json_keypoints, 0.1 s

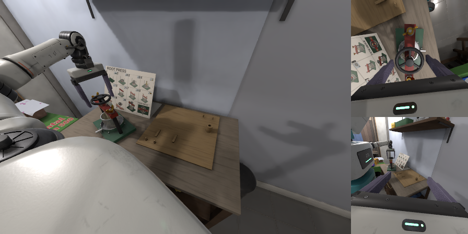R 376 -294 410, 22 96 -19, 97 -23 -6, 128. L 247 700 216, -1 0 -100, -99 -17 1, 112. Base. Head 43 41. Camera 131 58 551, 55 51 -66, 68 -73 0
{"right": {"points": [349.8, -409.3, 432.3, 303.8, -277.2, 414.9, 447.5, -311.3, 405.3]}, "left": {"points": [248.2, 700.8, 335.9, 181.8, 689.5, 216.6, 312.3, 711.5, 215.3]}, "base": [0.0, 0.0, 0.000], "head": [0.752, 0.721]}

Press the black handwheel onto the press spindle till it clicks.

{"right": {"points": [349.8, -409.4, 432.2, 303.8, -277.3, 414.7, 447.5, -311.4, 405.2]}, "left": {"points": [245.4, 696.7, 362.8, 180.7, 687.5, 242.3, 311.2, 709.5, 243.3]}, "head": [0.750, 0.721]}
